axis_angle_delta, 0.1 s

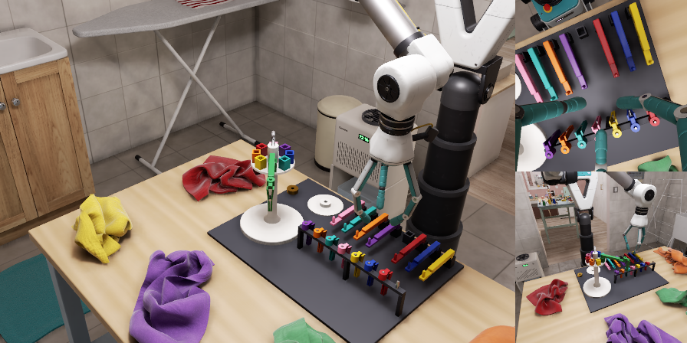R 519 92 152, -6 -5 -100, 82 56 -8, 43, tips 0 -28 199, 24 14 199, -24 14 200. Base. Camera 1308 514 803, -61 -58 -54, -69 72 0

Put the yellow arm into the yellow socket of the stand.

position: -4.0 4.6 -4.0; rotation: 0.29 -0.35 -0.89 6.7; gripper: 4.3; thumb: 0.0 0.0 0.0; index: 0.0 0.0 0.0; middle: 0.0 0.0 0.0
base: 0.0 0.0 0.0
